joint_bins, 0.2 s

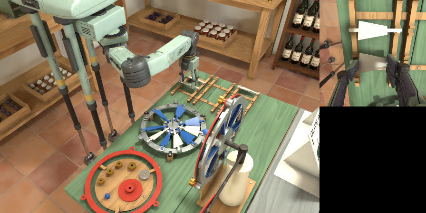R joints 40 106 -85 132 -75 83 5, 534 167 57, 0 0 -100, 100 -4 0, 61. Torso joints 616. Base. Camera 1052 -776 907, -44 58 -69, 82 56 -5

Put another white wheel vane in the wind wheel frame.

146 132 147 130 143 138 112 113 128 128 128 128
